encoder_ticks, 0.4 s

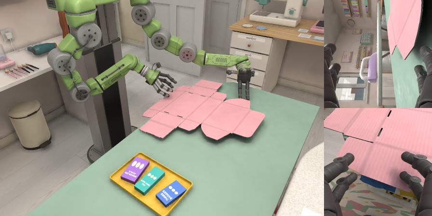R joints -72 -53 55 107 113 82 -64, 344 83 821, 79 33 -52, 39 -92 0, 73, tips 18 -45 147, 18 45 146, -18 46 147, -18 -45 147. L joints 25 34 20 35 122 -105 -58, 700 213 892, 47 -88 -2, -1 2 -100, 126, tips 18 74 147, 18 -74 147, -18 -74 146, -18 74 146. Torso joints 568. Base. Camera 1055 -881 1517, -52 64 -57, 79 61 -3
1230,1450,2669,3270,3331,2983,1320,73,18,-45,147,18,45,146,-18,46,147,-18,-45,147,2336,2431,2272,2447,3439,848,1386,126,18,74,147,18,-74,147,-18,-74,146,-18,74,146,568,0,0,2048

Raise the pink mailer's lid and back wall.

1233,1449,2667,3270,3336,2979,1324,73,18,-45,147,18,45,146,-18,45,147,-18,-45,147,2283,2451,2251,2437,3409,919,1343,126,18,74,147,18,-73,146,-18,-74,146,-18,74,146,568,0,0,2048
